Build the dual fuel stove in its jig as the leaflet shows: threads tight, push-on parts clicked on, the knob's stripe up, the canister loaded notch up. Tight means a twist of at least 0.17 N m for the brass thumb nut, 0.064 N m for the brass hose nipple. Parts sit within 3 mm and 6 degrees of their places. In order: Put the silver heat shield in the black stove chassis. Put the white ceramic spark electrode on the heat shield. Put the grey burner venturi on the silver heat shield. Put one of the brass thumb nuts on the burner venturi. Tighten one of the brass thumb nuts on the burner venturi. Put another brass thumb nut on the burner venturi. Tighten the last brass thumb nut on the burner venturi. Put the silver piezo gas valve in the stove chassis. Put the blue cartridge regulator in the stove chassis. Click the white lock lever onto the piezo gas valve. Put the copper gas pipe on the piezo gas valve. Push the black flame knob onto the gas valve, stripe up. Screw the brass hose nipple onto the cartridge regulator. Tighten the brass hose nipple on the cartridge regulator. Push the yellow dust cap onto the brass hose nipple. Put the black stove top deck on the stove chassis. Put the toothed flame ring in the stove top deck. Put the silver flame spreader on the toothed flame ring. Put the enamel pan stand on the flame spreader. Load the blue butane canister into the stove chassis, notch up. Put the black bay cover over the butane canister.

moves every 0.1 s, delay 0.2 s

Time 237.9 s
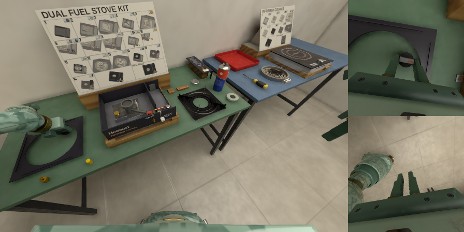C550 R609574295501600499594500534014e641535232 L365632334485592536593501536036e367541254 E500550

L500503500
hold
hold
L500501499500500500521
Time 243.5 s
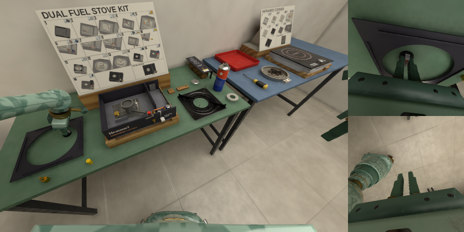C550 R609575295501600499594500534014e641535232 L365633334462591485536499407010e382546280 E500550

L500493499
L500488499
L500483499e496489497
L500483499e497489498
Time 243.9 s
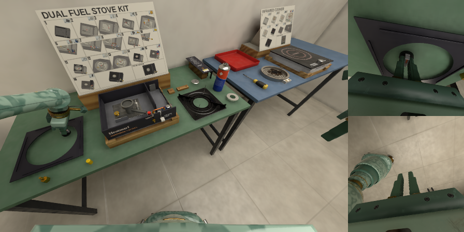C550 R609575295501600499594500534014e641535232 L365631334462591485536500407010e381544279 E500550

L500486500
L500491500
hold
L500498500
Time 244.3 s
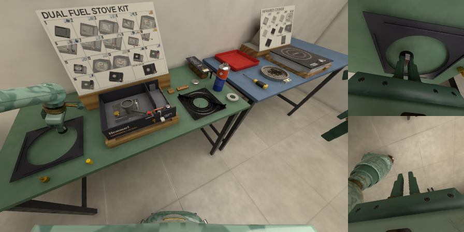C550 R609575295501600499594500534014e641535232 L364625334462591485536499407010e380541278 E500550

hold
hold
L507494499503498499500
L516486498507495497500
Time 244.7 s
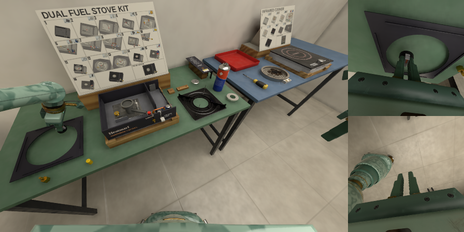C550 R609575295501600499594500534014e641535232 L364624334462591485536499407010e380540278 E500550

L529474497511491495500
L540465497515487493500
L547460497518485492500
L550458497519484491500
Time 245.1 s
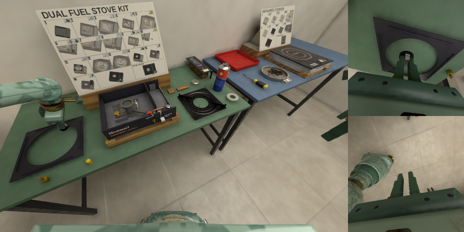C550 R609575295501600499594500534014e641535232 L373617333467594493544509411010e377537273 E500550

L552458497519484491500
L553461497520483491500e494487487
L557469496520483491500e498488494
L561478495520484491500
